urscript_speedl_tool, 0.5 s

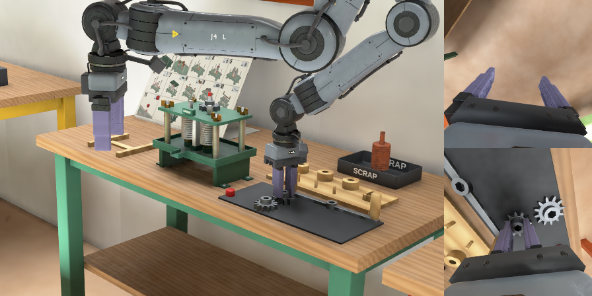R 167 638 1723, 0 100 0, -86 0 -51, 25. L -197 380 1296, 0 100 0, -9 0 -100, 94. Camera 673, 1 29 96, 100 -2 0

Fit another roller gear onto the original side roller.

speedl(in_tool([-0.043, 0.009, -0.085, 0.00, 0.00, 0.00]), a=5) # right
rq_move(217) # right
speedl(in_tool([0.000, 0.000, 0.000, 0.00, 0.00, 0.00]), a=5) # left
rq_move(0) # left
